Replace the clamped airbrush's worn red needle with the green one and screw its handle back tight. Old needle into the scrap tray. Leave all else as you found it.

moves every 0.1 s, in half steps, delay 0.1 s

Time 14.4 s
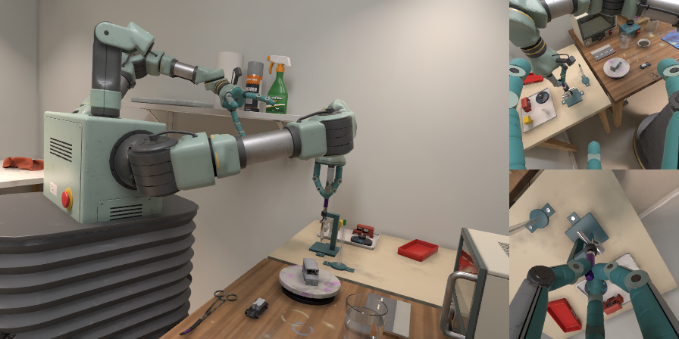C508 R560549497500600500505500600002t500487647i503504645m493506646e543502430 L497495511559549436442471424142t500582647i571459647m429459647e392458542

R507496498501462498500
R507496498501460498500
R508496499501460498500
R508496499501462498500
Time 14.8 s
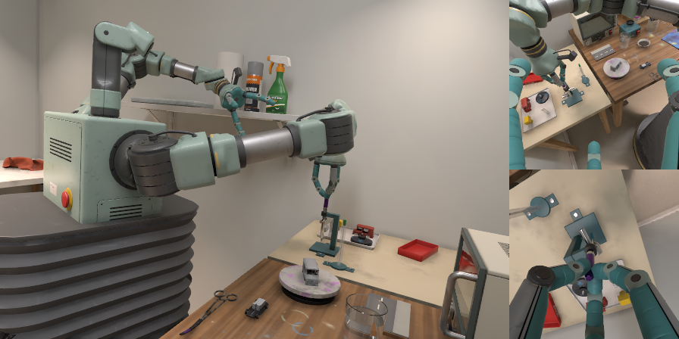C508 R560549497500600500484500599002t500487647i503503645m492506646e542501430 L497495511559549436442471424142t500582647i571459647m429459647e392458542

R507496501501462498500
R506496499501460498500t500529480i475480474m529478473
R506496499501458498500
R504496498500454497500
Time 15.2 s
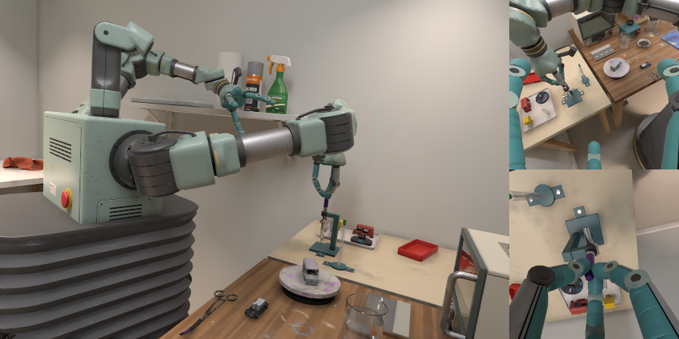C508 R560549497499600500463500593002t500487647i503503645m493506646e542501429 L497495510559549436442471424142t500582647i571459647m429459647e392458542

R501496498500454497500
R501496498501466498500
hold
hold
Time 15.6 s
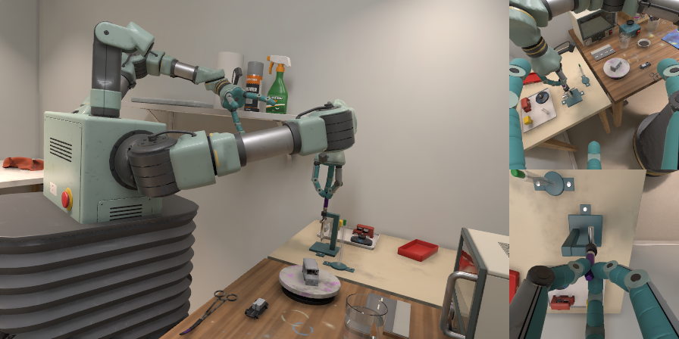C508 R560549496500600500442500582002t500487647i504503645m493506646e542500429 L497495510559549436442471424142t500582647i571459647m429459647e392458542

Ri476481475m527477474
hold
hold
R501494498501470498500t500527482i479482479m525478477
R498494496501438498500t500526483i481483481m522479479
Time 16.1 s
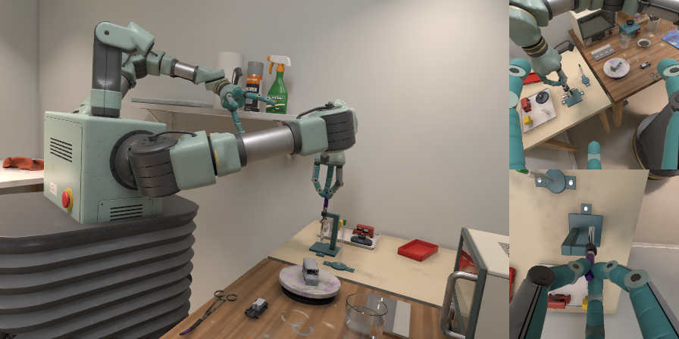C508 R560549496499600500440500580002t500487647i504503645m493506646e542500429 L497495510559549436442471424142t500582647i571459647m429459647e392458542

R499494494501402498500t500525484i482484483m521479481
R499494494501380498500t500524485i483484484m520480482
R501494496501366498500i484485485m519480483
R502494497500358497500t500523486i485485486m519481484
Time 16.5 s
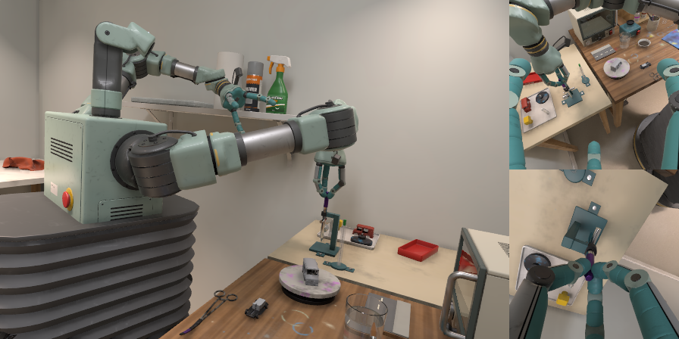C508 R560549496500600500412499547002t500487647i504503645m493506646e542498428 L498495510559549436442471424142t500582647i571459647m429459647e392458542

R502492497501356498500i486485486m518481484
R503492500500354500500
R503492500500354500500
R502492501501354498500i486485487m517481485
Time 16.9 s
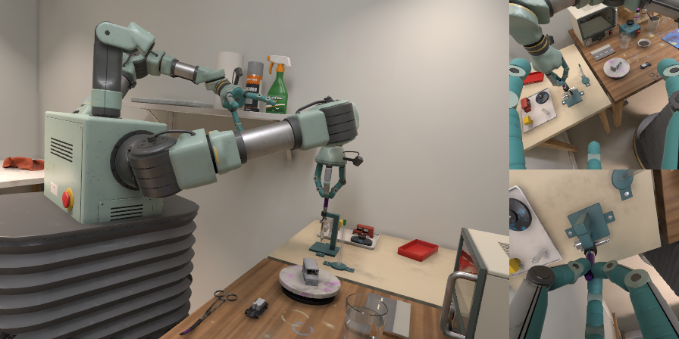C508 R561549495499600500405500470002t500487647i504503645m492506646e541496427 L498495510559549436442471424142t500582647i571459647m429459647e392458542

R502492501501354498500
R500492503501354498500
R499492504501354498500i487486488m516481485
R498492506500356500500
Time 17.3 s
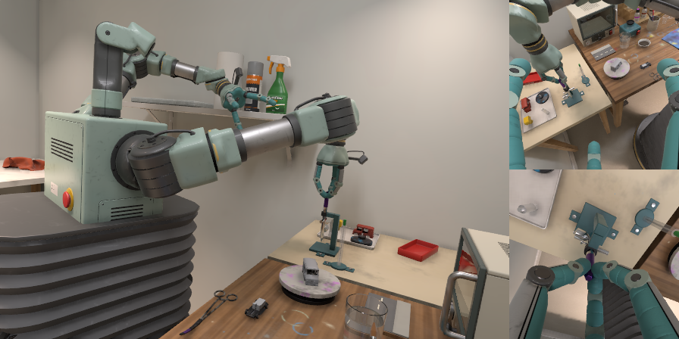C508 R562549495500600500456500410002t500487647i504503645m492506646e541494427 L498495510559549436442471424142t500582647i571459647m429459647e392458542

R498492506500356500500
R495492506500356500500i488486488
R495492506500354500500
R493492505500354500500m515480486
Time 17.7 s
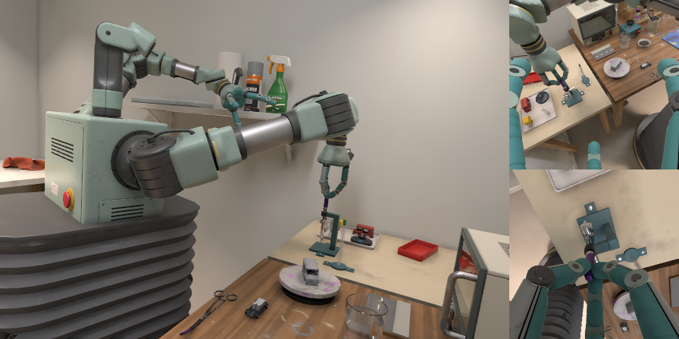C508 R563549495500600499534500406002t500487647i504503645m492506646e540492429 L498495510559549436442471424142t500582647i571459647m429459647e392458542

R491492505500354500500
R491492505502356501500
R490492503502356501500i489485489
R489492501502358501500
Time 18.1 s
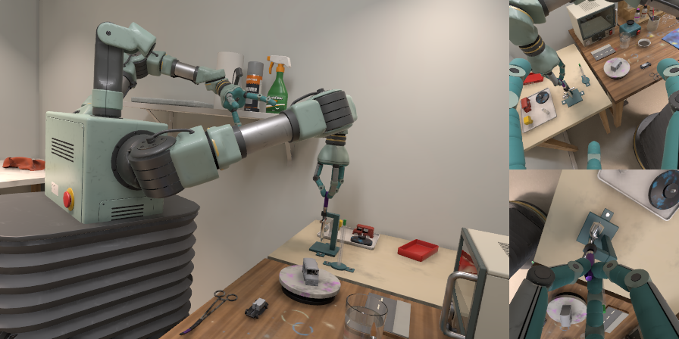C508 R563548497500600499591500460002t500487647i504503645m492506646e539491430 L498495511559549436442471424142t500582647i571459647m429459647e392458542

R490492500500374500500
R490492500500396500500
R491492498500432500500
R492492497500462500500
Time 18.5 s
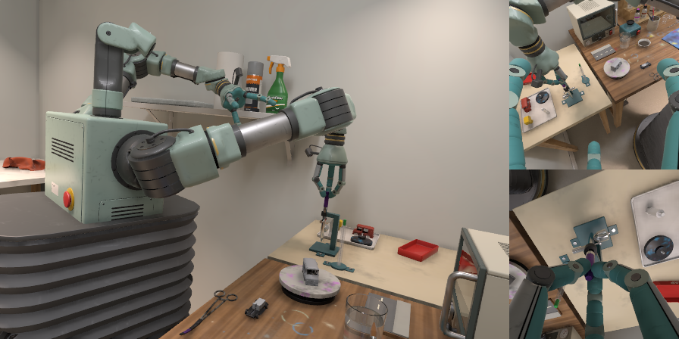C508 R562548497500600500595500530003t500487647i504502645m492506646e538490430 L498495511559549436442471424142t500582647i571459647m429459647e392458542

hold
hold
Ri490486490m514479486
R495492496
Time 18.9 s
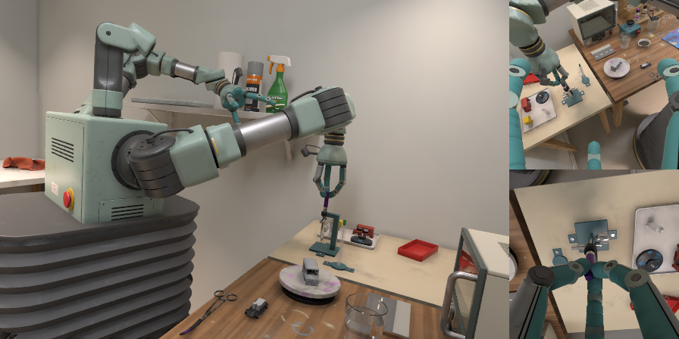C508 R562548497500600500589500546003t500487647i504502645m492506646e538490430 L498495511559549436442471424142t500582647i571459647m429459647e392458542

hold
R495492493t500512494i494493496m509491494
R493494489t500501500i499500500m501500500
R494496488500518500500t500498500i501501500m499501500
R493496489500544500500t500497500i502500499m497500500
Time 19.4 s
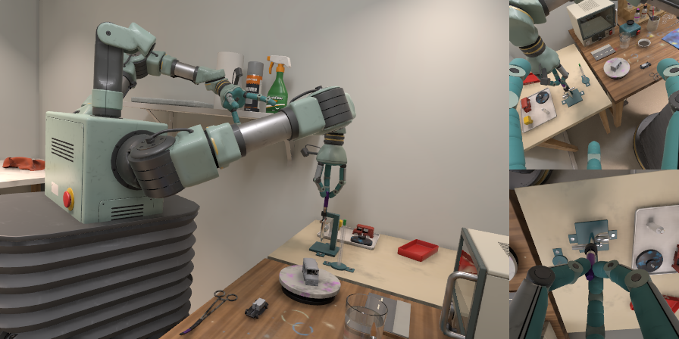C508 R562548497500600500589500546005t500486647i505504647m492508647e538490430 L498495511559549436442471424142t500582647i571459647m429459647e392458542

R496498492500578500500t500496499i503500498m496499499
R495498493502606501500t500494500i508503499m493500500
R495498496502626501500t500497500i508503499m493501499
R497498498500636500500t500499500i508503500m495501500
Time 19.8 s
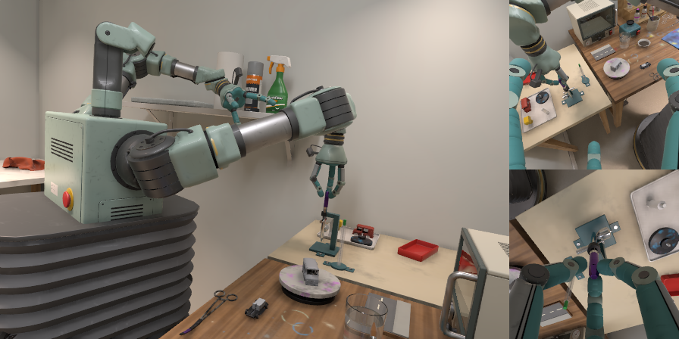C508 R561548496500600500600500505016t500481647i511507646m487508647e539490429 L497495510559549436442471424142t500582647i571459647m429459647e392458542

R498498499499638502500i504502501m498501500
R498498499500640500500i501501501
R497498500500640500500
R496498499500640500500
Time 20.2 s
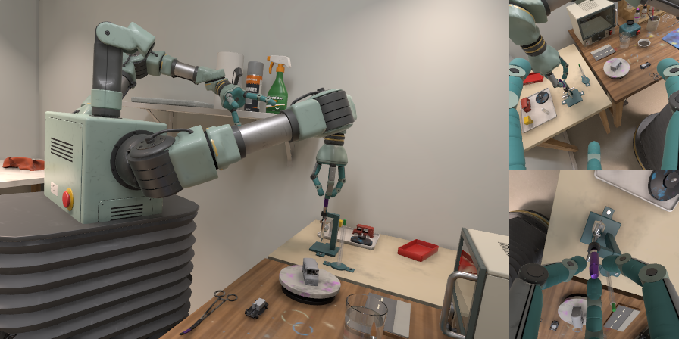C508 R561548496500600500575500434022t500481647i517510647m484510647e539491429 L498495511559549436442471424142t500582647i571459647m429459647e392458542

R497496498500640500500
R498496499500640500500
R498496499500640500500
R498498499500638500500
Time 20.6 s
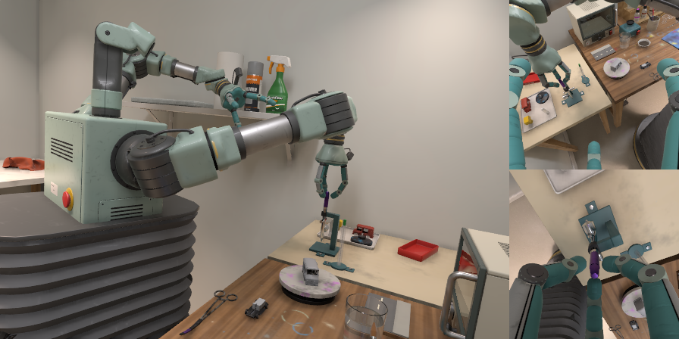C508 R561548496500600500507500400022t500481647i516510647m484510647e540492429 L497495510559549436442471424142t500582647i571459647m429459647e392458542

R497498498500638500500
R497498498500640500500
R496498499500640500500
R498498499500640500500
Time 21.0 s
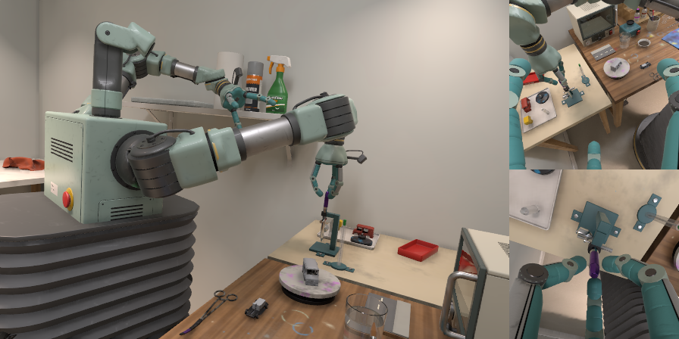C508 R561548496499600500435500424022t500481647i516510647m484510647e540494429 L497495510559549436442471424142t500582647i571459647m429459647e392458542

R497496500500640500500e505522507
R498496499500640500500
R497498498500640500500
R497498498500640500500
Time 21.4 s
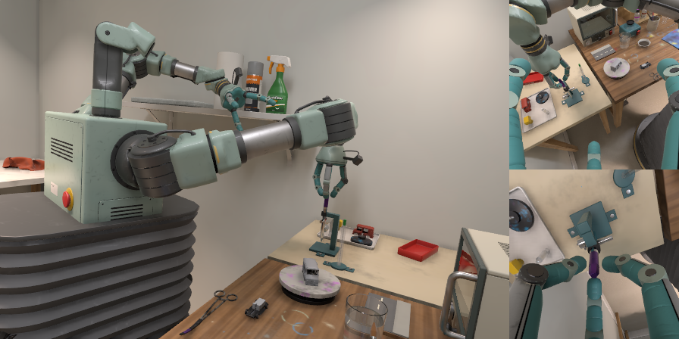C508 R561548496500600500400500492022t500481647i516510647m484510647e541496428 L497495511559549436442471424142t500582647i571459647m429459647e392458542

R496498499500640500500
R497498500500638500500
R497496500500638500500
R498496499500640500500
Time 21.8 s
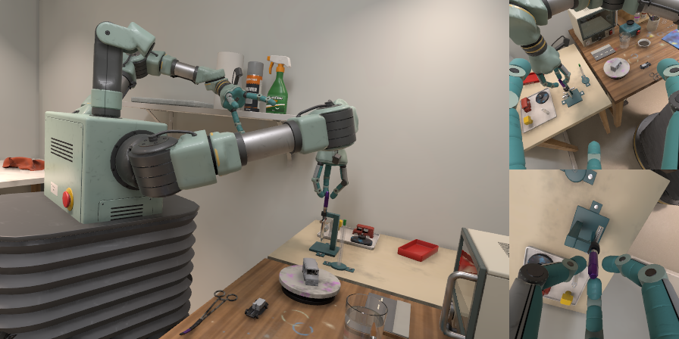C508 R561548496500600500423500564022t500481647i516510647m484510647e542498428 L497495510559549436442471424142t500582647i571459647m429459647e392458542

R497496498500640500500
R497498498500640500500
R497498498500630500500
R498498499500614500500
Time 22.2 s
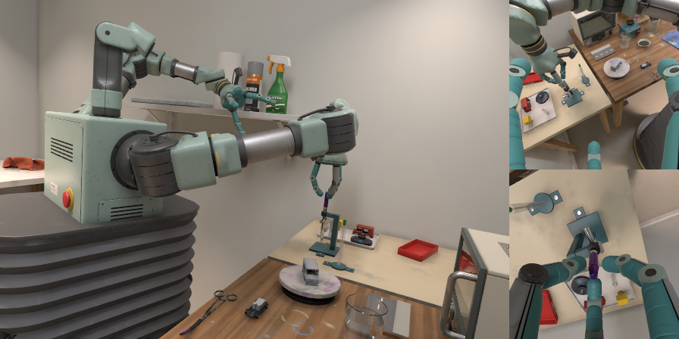C508 R561548496500600500491500600022t500481647i516510647m484510647e542501429 L497495510559549436442471424142t500582647i571459647m429459647e392458542

R498498499500584500500
R497496500500550500500
hold
hold
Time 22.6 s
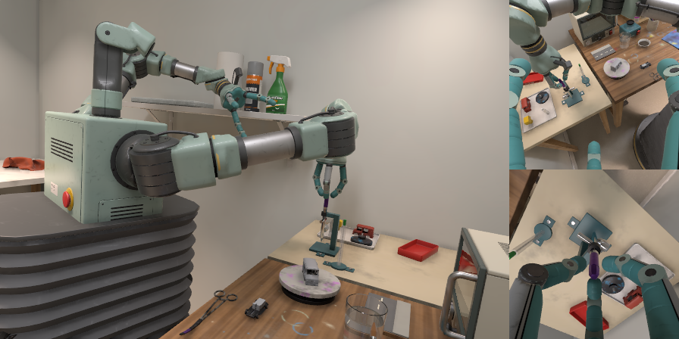C508 R561548496500600500535500594022t500481647i516510647m484510647e543502429 L498495510559549436442471424142t500582647i571459647m429459647e392458542

hold
R497498498
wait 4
Rt500505500i496497500m504497500
R498496499
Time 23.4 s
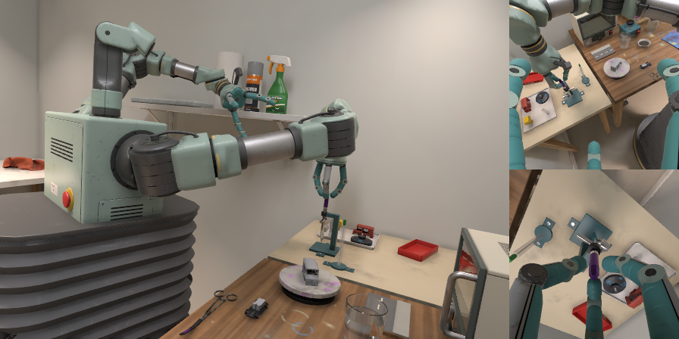C508 R561548496500600500537500593022t500481647i516510647m484510647e543503429 L497495510559549436442471424142t500582647i571459647m429459647e392458542

Rt500505500i496497500m504497500
Rt500505500i495497500m505497500
Rt500505500i495498500m505497500
R498498499500496500500t500505500i495498500m505497500
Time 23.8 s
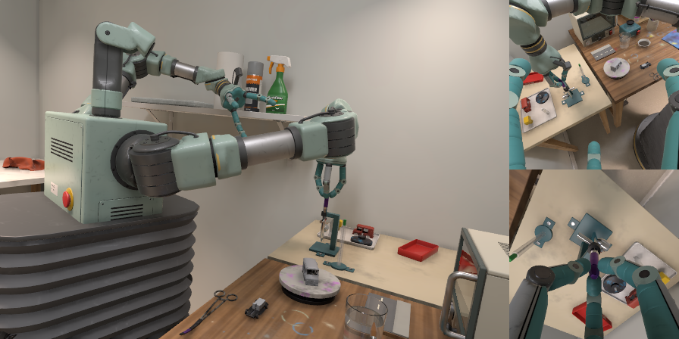C508 R561548496500600500537500593010t500488647i511506647m489506647e543502429 L497495510559549436442471424142t500582647i571459647m429459647e392458542

R498498499500470500500t500501499i498499499m502499499
R498498499500438500500t500508495i490494493m511494493
R497498500500402500500t500515491i481489487m519489486
R497498500500376500500t500519488i476486482m525486481
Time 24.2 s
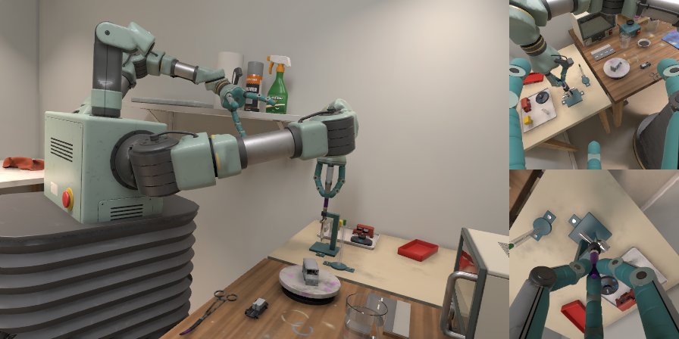C508 R561548496500600500518500598006t500489646i509506646m490505647e543502429 L497495510559549436442471424142t500582647i571459647m429459647e392458542

R496496499500362500500t500516491i480488486m521489486
R497496498500354500500t500514492i483490488m518491488
R497494500500352500500t500515491i481488486m520490486
R497494500500352500500t500517490i479487484m523488484
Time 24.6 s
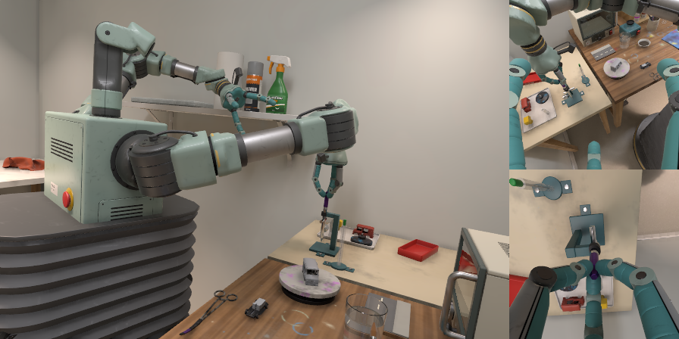C508 R561548496500600500445500583005t500490646i509505646m490505646e542499429 L498495510559549436442471424142t500582647i571459647m429459647e392458542

R497494500500352500500t500518489i478486483m524488483
R496494499501352498500
R496494499500352500500
R496494499500350500500
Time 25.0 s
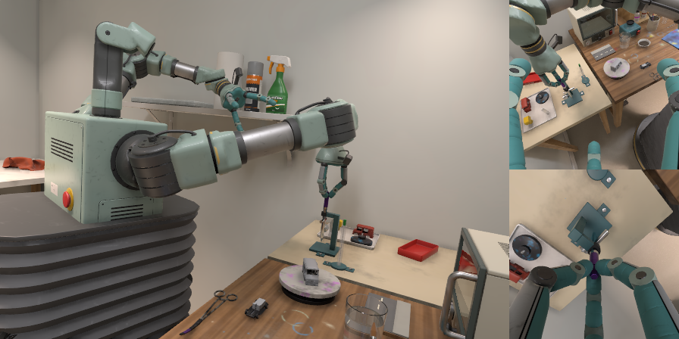C508 R561548496500600500401500516005t500490646i509505646m491505646e541497429 L498495510559549436442471424142t500582647i571459647m429459647e392458542

R496494499500350500500
R496494499500350500500
R496494499500352500500
R496494499500352500500
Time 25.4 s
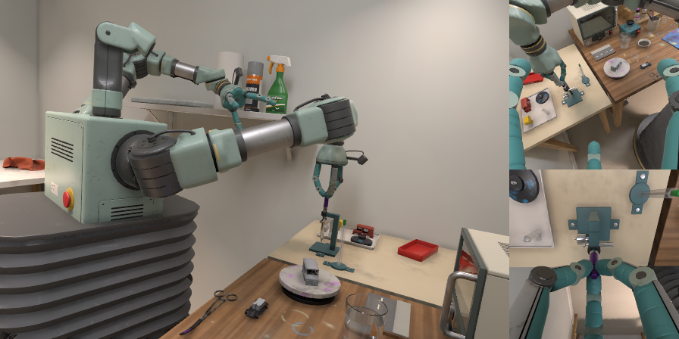C508 R561548496500600499422500437005t500490646i509505646m491505646e541495429 L498495510559549436442471424142t500582647i571459647m429459647e392458542

R496494499500352500500
R496494499500352500500
R496494499500352500500
R496492499502350501500
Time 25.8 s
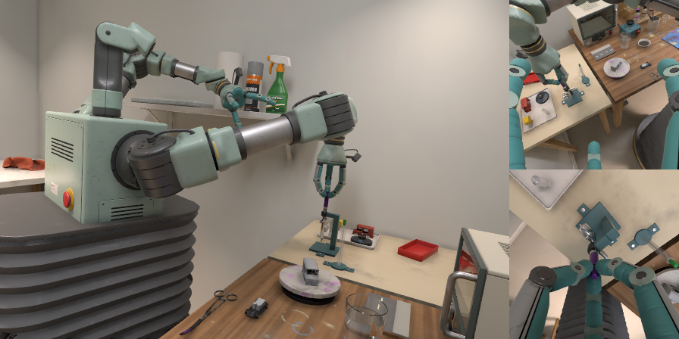C508 R561548496500600499493499400005t500490646i509505646m491505646e540493429 L498495510559549436442471424142t500582647i571459647m429459647e392458542

R497492498500350500500
R496492499501350498500
R496492499501352498500
R497492498500352500500
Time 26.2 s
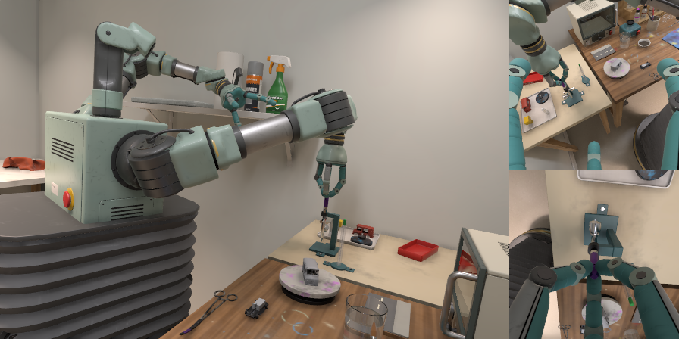C508 R561548496500600500569500428005t500490646i509505646m491505646e539491429 L498495511559549436442471424142t500582647i571459647m429459647e392458542

R497492498500352500500
R497492500500354500500
R496492499500370500500
R496492499500392500500
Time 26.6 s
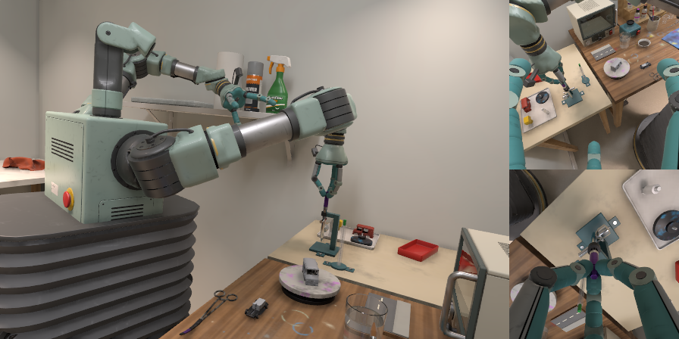C508 R561548496500600500600500501005t500490646i509505646m491505646e539490429 L498495511559549436442471424142t500582647i571459647m429459647e392458542

R496492499500428500500
hold
hold
hold
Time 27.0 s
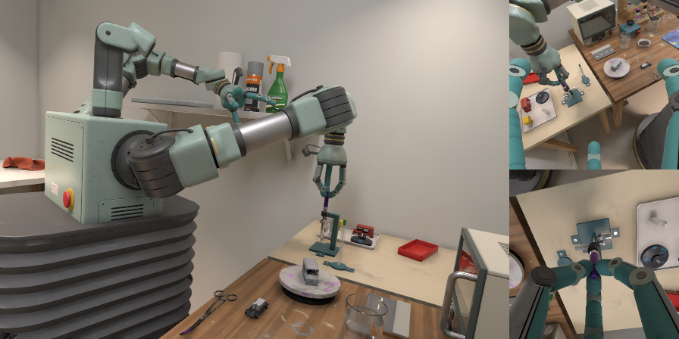C508 R561548496500600500592500539005t500490646i509505646m491505646e538490429 L498495510559549436442471424142t500582647i571459647m429459647e392458542

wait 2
R498494499t500509496i488492493m513493493
R498496499500506500500t500501500i499500500m501500500
R498496499500528500500t500499500i501501500m499501500
R497498498500558500500t500498499i502501499m498501499
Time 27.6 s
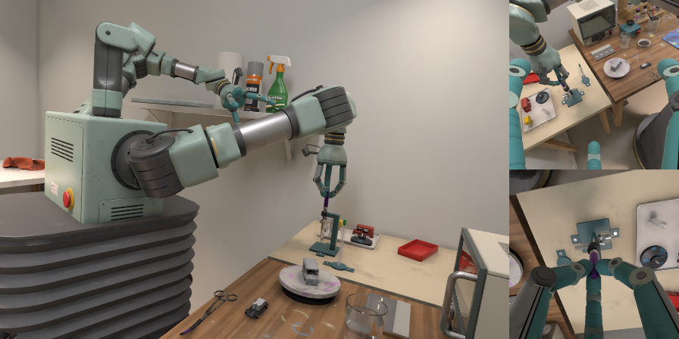C508 R561548496500600500592500540006t500489647i509505647m490505647e538490429 L498495510559549436442471424142t500582647i571459647m429459647e392458542

R497500498500594500500t500497499i503502499m497502499
R497500498500618500500t500494499i505503499m495503499
R496498499500634500500t500494500i505503500
R497498500500640500500t500496501
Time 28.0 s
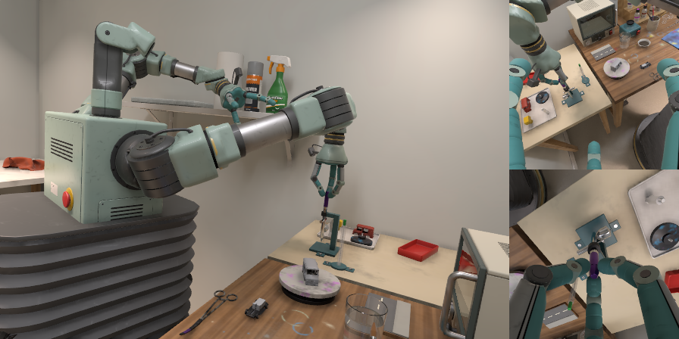C508 R561548496500600500600500498013t500485646i513507646m487507646e539490429 L497495511559549436442471424142t500582647i571459647m429459647e392458542

R498498499500642500500t500499501i502501501m499501501
R498498499500642500500
R497498498500642500500
R497498498500642500500
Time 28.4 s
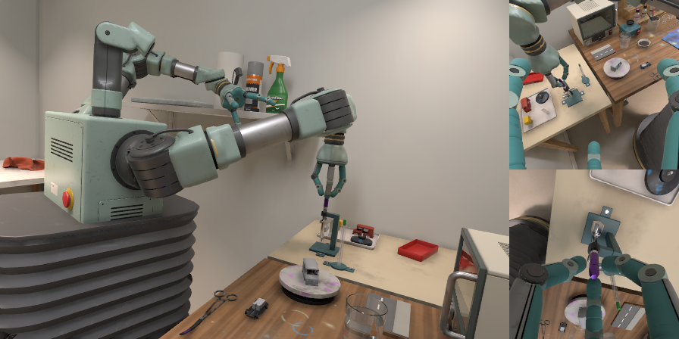C508 R561548496500600500569500428021t500482647i516509646m484509647e539491429 L497495511559549436442471424142t500582647i571459647m429459647e392458542

R497498498500642500500
R498498499500642500500
R497496500500642500500
R498496499500642500500
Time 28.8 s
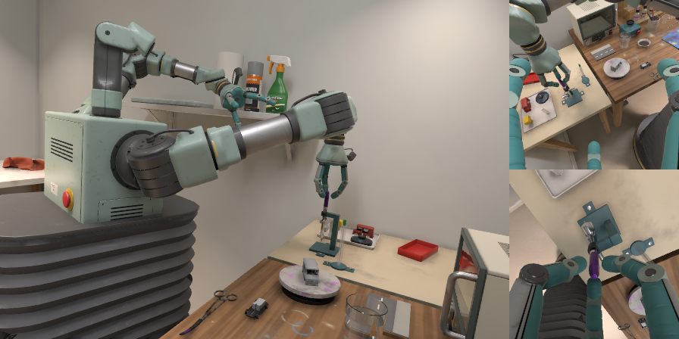C508 R561548496500600500497500400021t500482647i516509647m484509647e540492429 L497495510559549436442471424142t500582647i571459647m429459647e392458542

R497498498500642500500
R497498498500642500500e505520507
R497498498500642500500
R498498499500644500500
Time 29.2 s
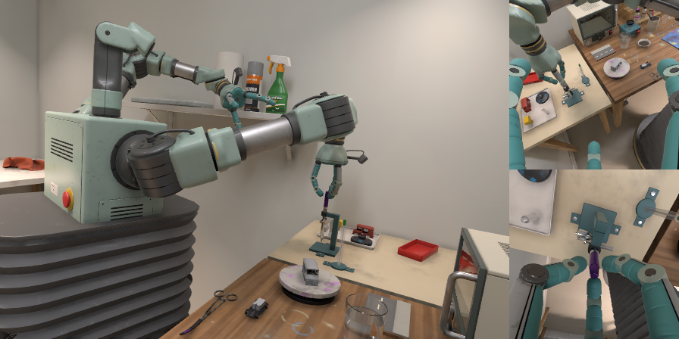C508 R561548496500600500427500432021t500482647i516509647m484509647e540494428 L497495510559549436442471424142t500582647i571459647m429459647e392458542

R498496499500644500500
R497498500500642500500
R496496499500642500500
R496498499500642500500
